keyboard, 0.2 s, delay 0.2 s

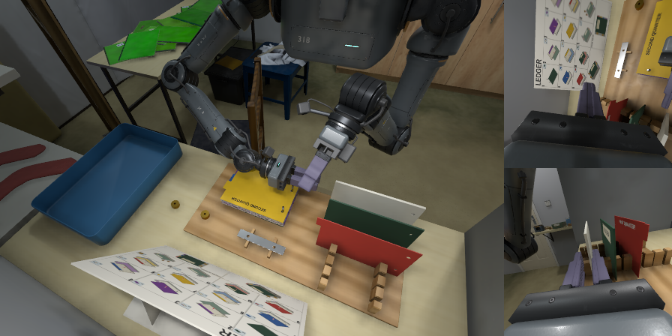R 132 581 419, 90 0 -43, -43 0 -90, 19. L 84 445 317, -54 65 -54, 30 74 60, 0. Base. Camera 704, -6 77 64, 100 7 0

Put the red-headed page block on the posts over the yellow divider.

R> d29 f1 s15
